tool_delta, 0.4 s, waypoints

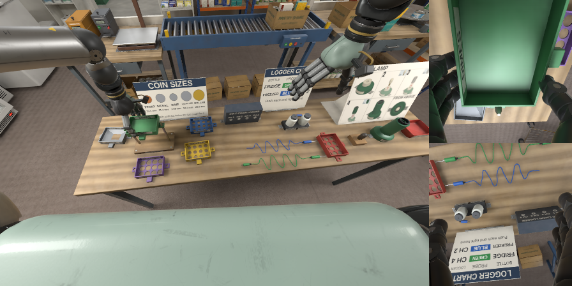R 323 298 372, 0 100 0, -100 0 -4, 126, tips 0 -75 145, 23 74 147, 0 74 147, -23 74 147. L -342 494 396, 1 100 -9, 11 -9 -99, 90, tips 0 56 145, 23 -52 147, 0 -52 147, -23 -52 147. Base. Camera 1442, 0 86 52, 100 0 0

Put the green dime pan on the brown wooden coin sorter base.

R500500500i500500500m500500500r500500500 L501494572500500500486t500464496i500521499m500521499r500521499 B500500500
